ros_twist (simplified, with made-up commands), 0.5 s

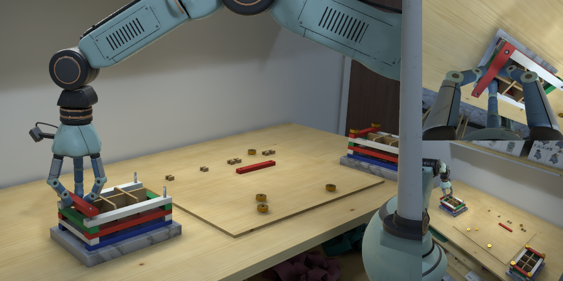R 498 423 109, 0 3 -100, 1 -100 -3, 23, tips 0 -20 147, 17 11 146, -16 10 146. Base. Camera -402 884 514, 71 -64 -28, -66 -75 1

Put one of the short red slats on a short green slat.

twist: {linear: {x: 0.000, y: 0.000, z: -0.022}, angular: {x: 0.00, y: 0.00, z: 0.00}}
gripper: {position: 0.020}
thumb: {thumb_x: 0.000, thumb_y: 0.000, thumb_z: 0.000}
index: {index_x: 0.000, index_y: 0.000, index_z: 0.000}
middle: {middle_x: 0.000, middle_y: 0.000, middle_z: 0.000}
cmd_vel: {linear: {x: 0.000, y: 0.000}, angular: {z: 0.000}}
